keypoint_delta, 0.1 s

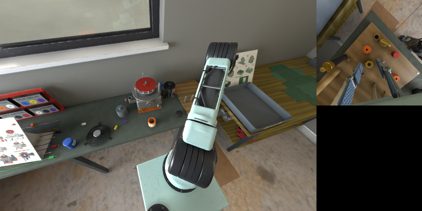R 376 726 595, 0 100 0, -24 0 -97, 50. Base. Camera 1539, 0 79 61, 100 0 0

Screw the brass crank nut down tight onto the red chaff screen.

R500500500490500461510500539 B500500500
